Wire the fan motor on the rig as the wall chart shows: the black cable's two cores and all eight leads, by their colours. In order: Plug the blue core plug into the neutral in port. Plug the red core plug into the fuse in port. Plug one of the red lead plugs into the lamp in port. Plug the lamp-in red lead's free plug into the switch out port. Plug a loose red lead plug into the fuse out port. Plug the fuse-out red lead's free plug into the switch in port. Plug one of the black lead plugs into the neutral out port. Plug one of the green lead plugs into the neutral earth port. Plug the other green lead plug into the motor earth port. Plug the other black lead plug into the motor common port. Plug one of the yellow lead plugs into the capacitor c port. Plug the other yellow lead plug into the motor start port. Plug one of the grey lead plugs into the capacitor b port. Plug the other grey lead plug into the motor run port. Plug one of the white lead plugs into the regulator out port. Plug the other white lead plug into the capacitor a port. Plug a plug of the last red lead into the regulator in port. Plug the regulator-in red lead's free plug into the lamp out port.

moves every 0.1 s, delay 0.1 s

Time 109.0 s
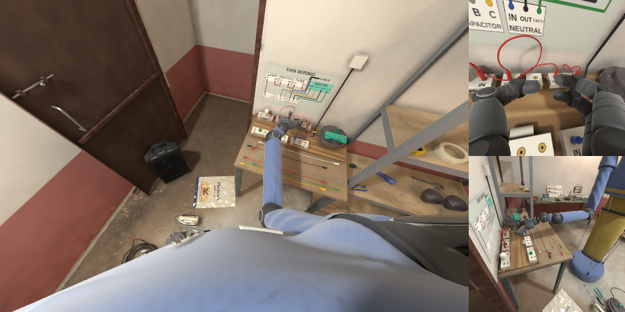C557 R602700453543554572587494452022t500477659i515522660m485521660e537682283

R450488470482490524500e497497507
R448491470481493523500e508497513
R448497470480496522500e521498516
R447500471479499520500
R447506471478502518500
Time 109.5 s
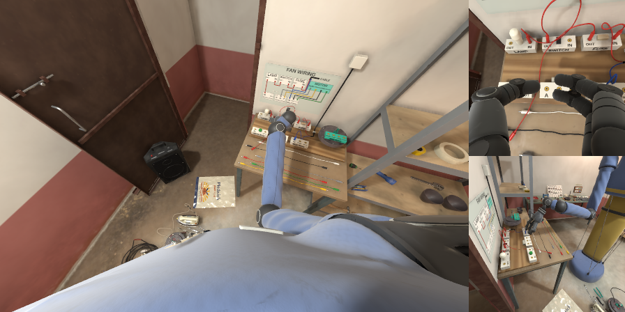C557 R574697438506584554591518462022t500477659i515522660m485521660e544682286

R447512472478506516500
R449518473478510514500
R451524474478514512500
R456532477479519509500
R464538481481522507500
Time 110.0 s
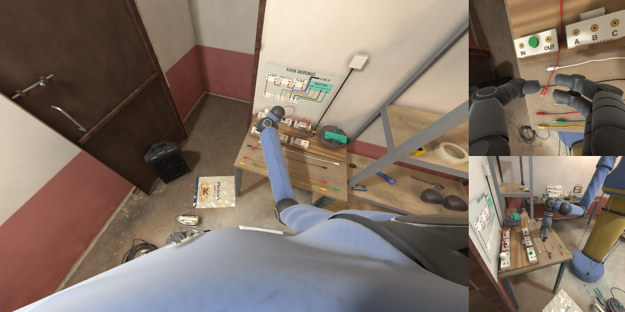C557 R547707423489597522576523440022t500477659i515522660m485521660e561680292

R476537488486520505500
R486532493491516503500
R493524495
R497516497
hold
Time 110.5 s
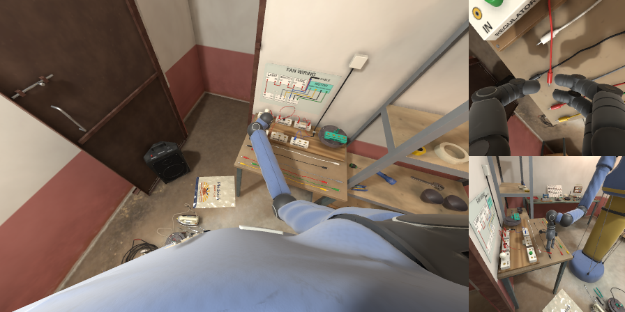C557 R537724418486599508556514419022t500477659i515522660m485521660e554679293

R499501499
hold
hold
hold
R500506500500501500500t500505500i500495500m500495500
R499513500t500505498i500497499m500497499
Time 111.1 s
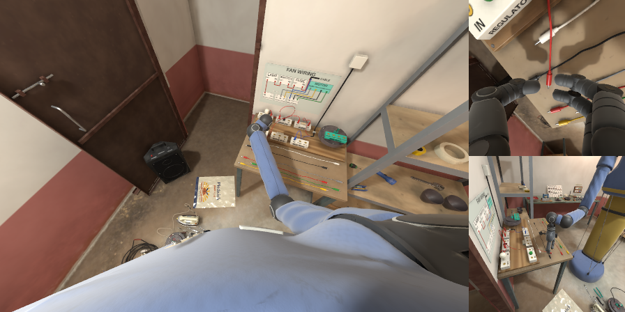C557 R537726418486599508557514419022t500477659i515522660m485521660e553679293

R498515500500501500500t500503500i500498500m500497500
R499512499t500503498i500497499m500497499
R500509499t500509495i500492496m500492496
R500506498t500501500i500498500m500498500
R499502499t500505498i500495498m500495498
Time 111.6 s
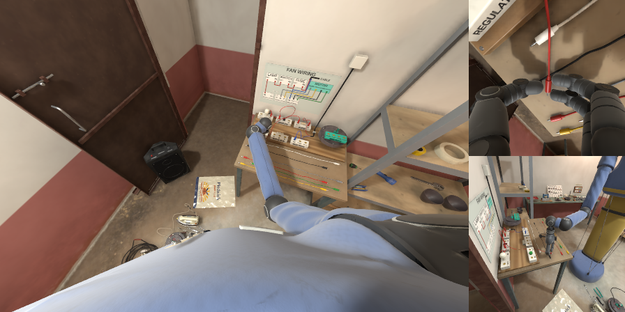C557 R538733419486599508555514418005t500486655i515514657m485514658e546679292

Rt500495504i500503503m500504503
hold
Rm500504502
hold
R499499499t500499500
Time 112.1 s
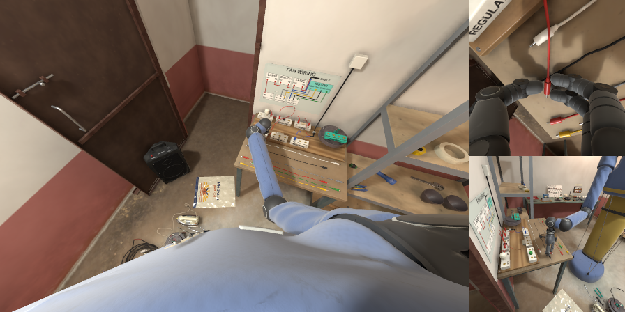C557 R537734419486599508555514418012t500482659i515516660m485517660e546679292

hold
R501498496499500499500
R503498494
R504499493498500498500
R504500493
R504501494498500499500
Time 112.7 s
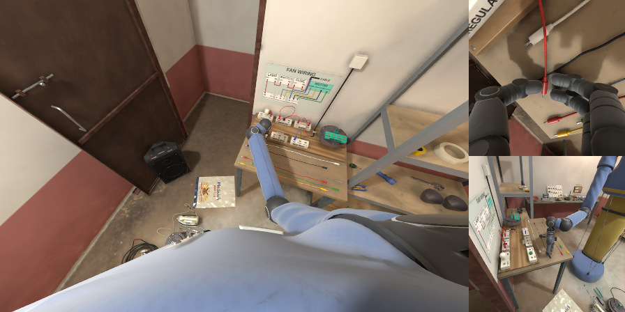C557 R538734417487599506556512418012t500482659i515516660m485517660e549680292

R503502494498500499500
hold
R500499498
hold
hold
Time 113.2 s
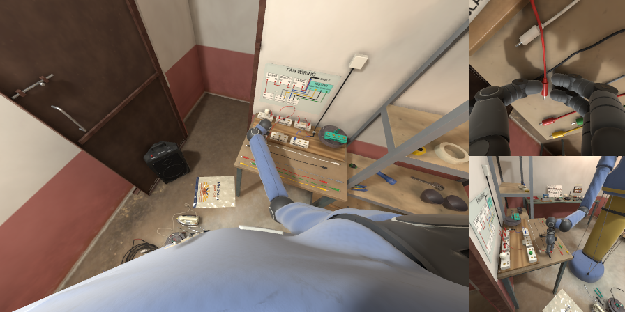C557 R540735415489599504556509417012t500482659i515516660m485517660e553680292

hold
hold
Rt500505500i500495500m500495500
hold
Rt500505500i500495500m500495500
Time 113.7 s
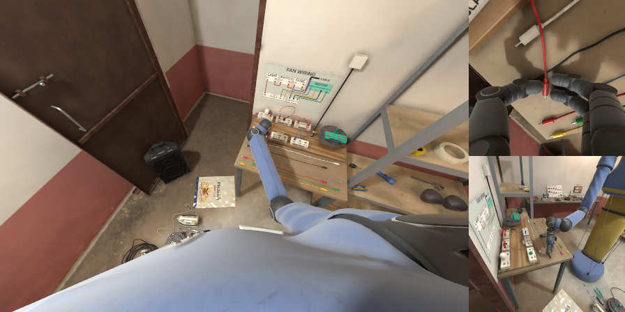C557 R540735415489599504556509417006t500485659i515513660m485514660e553680292

Rt500499500i500495500m500499500
R500499499i500495500
Rt500502499i500499499m500497499
Rt500504498
Rt500505498i500500499m500497499
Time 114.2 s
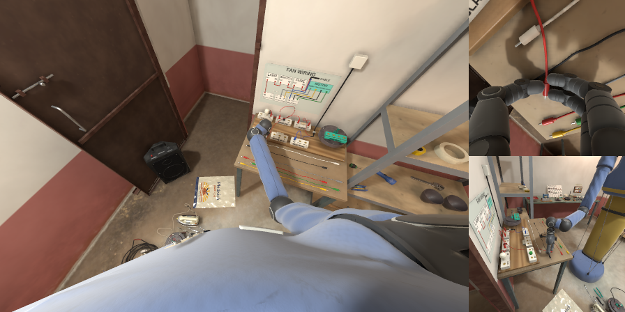C557 R540735415489599504556509417004t500485659i515510660m485512660e553680292

R499497499t500504498
R499495499i500498499
R499493499m500496498
R499490499t500504498i500497499
R499488499
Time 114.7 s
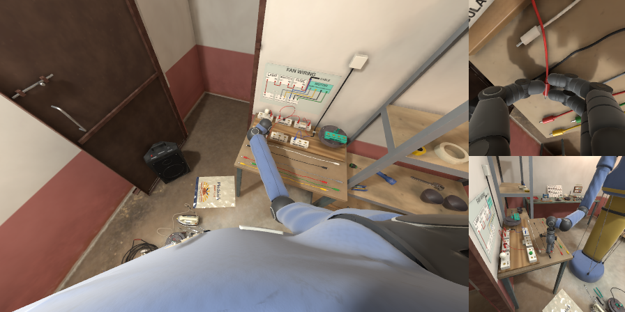C557 R540733415489599504556509417003t500486659i515510660m485513661e555680292

R500486499t500505497i500496498m500494497
R500488500
R500493499t500507496i500495497
R498497499
Rm500493496
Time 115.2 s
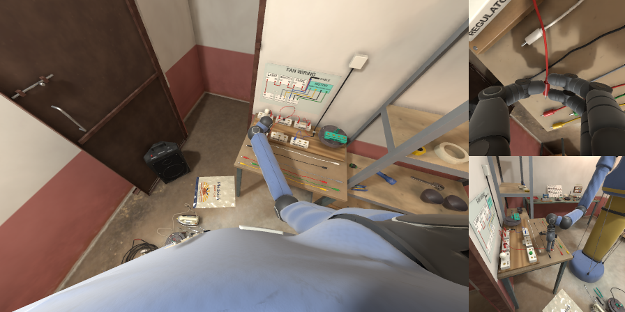C557 R540729415489599504556509417003t500486659i515510660m485513661e559679293

hold
hold
R500483499
R501466501
R504450505502499499500
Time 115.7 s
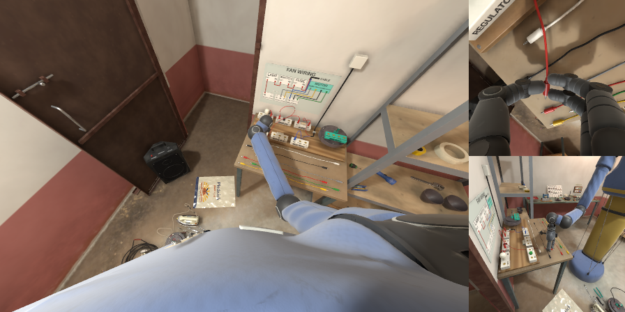C557 R540722415490599504556509418003t500486659i515510660m485513661e564678295

R505442507505499498500
R507437512511499496500
R509439516515498495500
R512443521518497494500
R515446526520497493500
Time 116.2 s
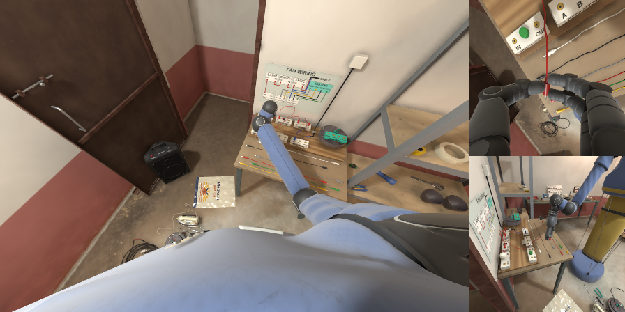C557 R544693423497597524560521423003t500486659i515510660m485513661e582673300

R520451532521497491500
R524458536521496490500
R527468539521496490500
R529477539521496490500e441520478
R532488538521496489500e431523468
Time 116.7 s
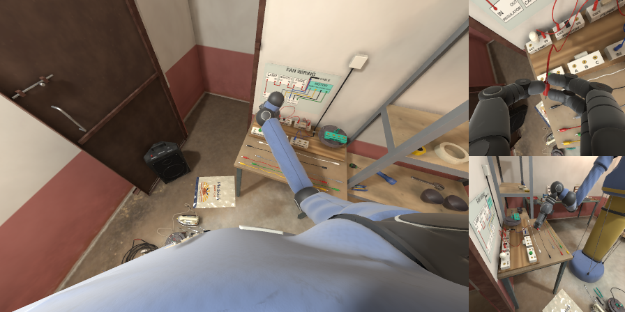C557 R558673443509582557569536437003t500486659i515510660m485513661e574675298

R534496537521496488500e433518468
R538506536521496487500
R541516535521496485500e463509476
R543526532520495484500e494508478
R544533528519495483500e518507481
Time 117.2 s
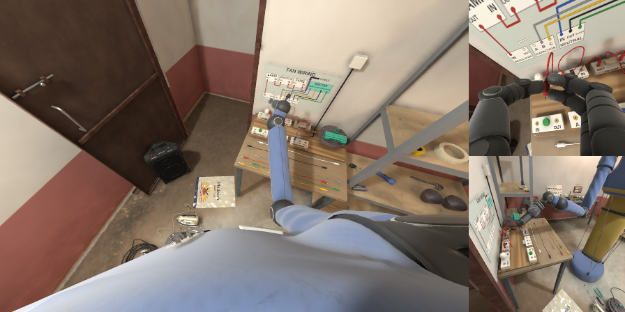C557 R580677463521555581583534455003t500486659i515510660m485513661e555682287

R543539523518495483500e530505484
R542544518516496482500e537502488
R540547513514496480500
R538549510512495477500
R535547508509496478500
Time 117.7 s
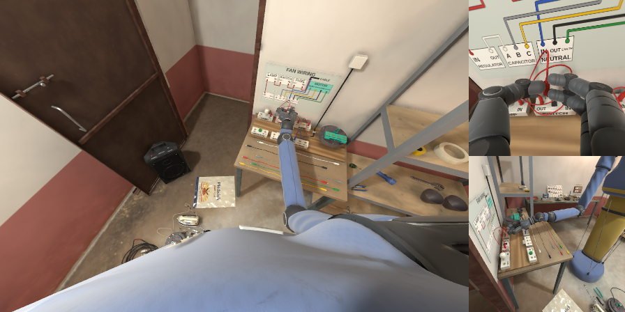C557 R601699474527525593594513469003t500486659i515510660m485513661e571682282

R529540507506498483500
R521529507503499490500
R512518508i500494497m500492496
R506508506
R501503502
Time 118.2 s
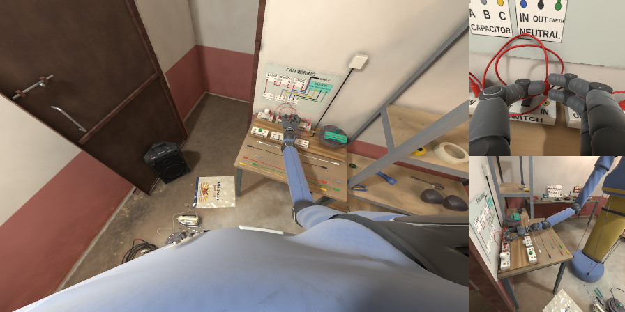C557 R611713478528515595596499471003t500486659i515510660m485513661e577679288

hold
hold
hold
R499498499500500499500
hold
hold
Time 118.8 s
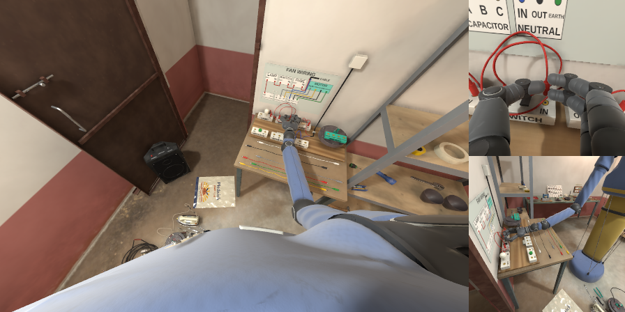C557 R611714479529515595596498471003t500486659i515510660m485513661e577679288

R499499497
R499501495
R499503498e504499503
R500504501e504497507
R500504501
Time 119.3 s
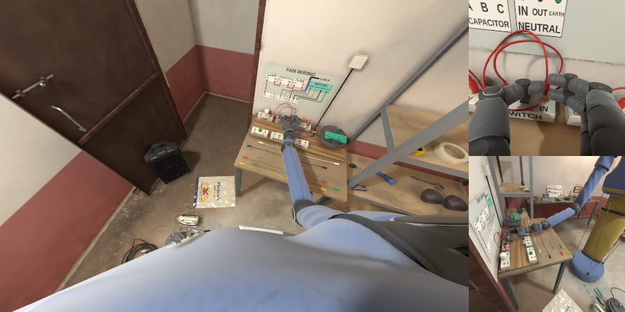C557 R611715478529515595596498471003t500486659i515510660m485513661e578679288

R499503499
hold
hold
hold
hold
hold
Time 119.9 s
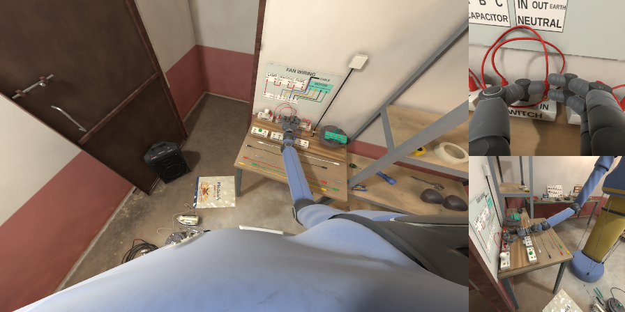C557 R611716478529515595596498471003t500486659i515510660m485512661e578679289

R499502499
R499505499
hold
R499503498
hold
hold
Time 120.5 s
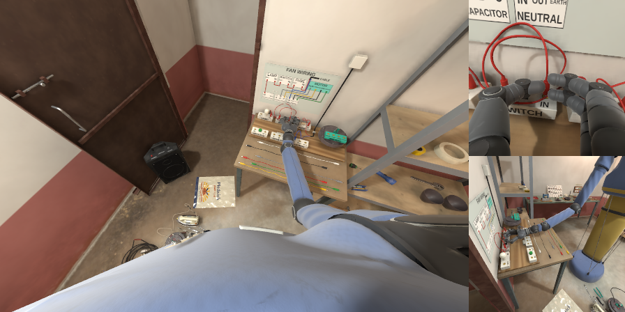C557 R611718478529515595596498471003t500486659i515510661m485512661e578679289

hold
Rt500508496m500493496
Rt500505497i500497497m500496497
Rt500499499i500504499m500502499
Rt500495499i500508499m500506499
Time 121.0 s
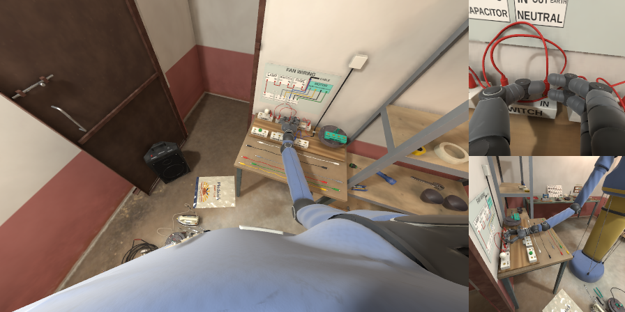C557 R611718478529515595596498471004t500486658i515511660m485513660e578679289

Rt500494500i500508500m500506500
Rm500506501
Rm500504500
hold
R500497500m500500499
